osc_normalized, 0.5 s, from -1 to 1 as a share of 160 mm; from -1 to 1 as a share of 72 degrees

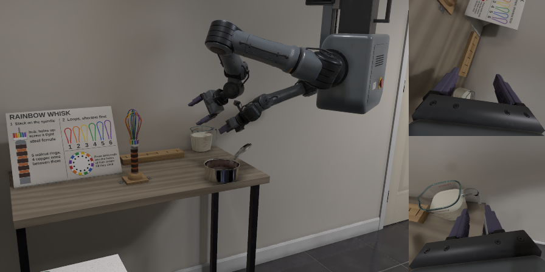R 626 -142 107, 80 -17 -57, -21 -98 0, 36. L 579 182 254, 82 8 -57, 58 -15 80, 80. Base. Camera -384 1576 617, 53 -81 -26, -83 -55 2

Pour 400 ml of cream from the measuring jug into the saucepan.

[0.124, -0.049, -0.101, -0.002, 0.006, -0.031, 0.23, 0.000, 0.000, 0.000, 0.000, 0.000, 0.000, -0.70, 0.000, 0.000, 0.000]
